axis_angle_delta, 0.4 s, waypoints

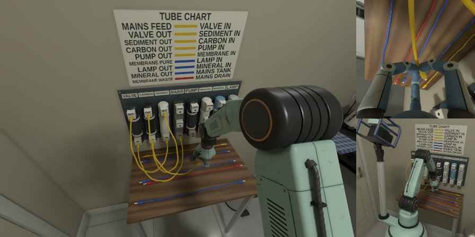R 490 -8 927, 11 -6 -99, 99 -2 11, 0, tips 0 -1 132, 11 10 132, -8 4 131. Base. Head -8 36. Camera 59 198 1547, 80 -11 -59, -14 -99 0

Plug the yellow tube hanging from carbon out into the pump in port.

position: 5.8 0.6 2.4; rotation: -0.09 -0.17 0.98 27.9; gripper: 0.4; thumb: 0.0 1.3 -1.1; index: -1.9 -1.4 -1.6; middle: 1.7 -0.9 -1.5
base: 0.0 0.0 0.0
head: 0.1 0.1
